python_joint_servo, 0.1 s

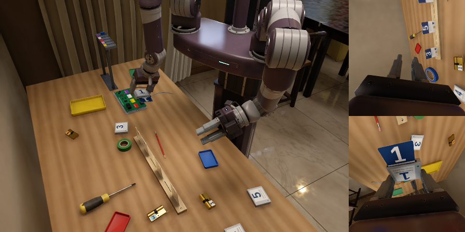R joints -12 23 53 108 93 -26 38, 300 -237 206, 1 -45 -89, 88 -42 22, 69. L joints 28 63 20 129 -56 -83 44, 394 160 245, 74 -53 -41, -14 47 -87, 28. Torso joints 904. Base. Camera 948 527 868, -58 -51 -63, -65 76 -1
right.servo_j([-0.215, 0.401, 0.926, 1.881, 1.629, -0.459, 0.667])
right.gripper.move(0.069)
left.servo_j([0.492, 1.106, 0.344, 2.255, -0.972, -1.445, 0.764])
left.gripper.move(0.028)
torso.move(0.904)
base.move(0.000, 0.000, 0.000)

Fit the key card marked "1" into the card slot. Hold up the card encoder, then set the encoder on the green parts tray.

right.servo_j([-0.010, 0.292, 1.092, 1.887, 1.382, -0.489, 0.735])
right.gripper.move(0.059)
left.servo_j([0.492, 1.099, 0.348, 2.264, -0.956, -1.444, 0.759])
